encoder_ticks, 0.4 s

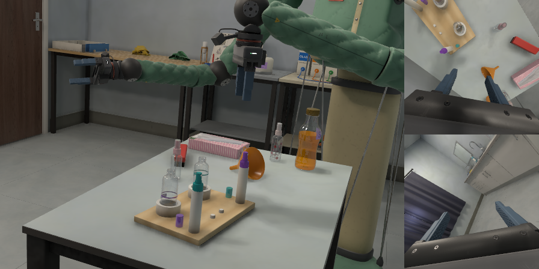R joints 0 39 4 96 157 22 105, 808 -681 216, 94 -33 -7, -29 -68 -68, 105. L joints 54 25 -56 97 58 -108 19, 785 55 267, 0 1 -100, -61 -79 -1, 64. Torso joints 795. Base. Camera 1727 756 449, -73 -64 -25, -67 73 9
2045,2495,2097,3135,3829,2297,3246,105,2663,2335,1408,3156,2707,821,2268,64,795,0,0,2048

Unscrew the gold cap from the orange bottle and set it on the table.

1947,2629,1979,3327,3894,2394,3241,105,2704,2407,1304,3260,2787,880,2087,64,795,0,0,2048
